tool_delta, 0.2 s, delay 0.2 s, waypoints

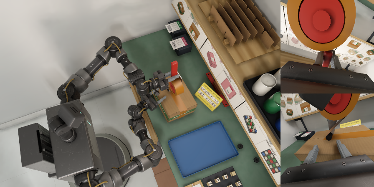R 95 1389 609, 77 14 62, 62 0 -78, 60. L 173 1203 648, 92 -1 40, -39 17 91, 22. Base. Camera 1535, -2 91 40, 100 3 0

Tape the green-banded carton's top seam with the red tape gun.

R488501503499496500500 L495567504500501501478 B500500500
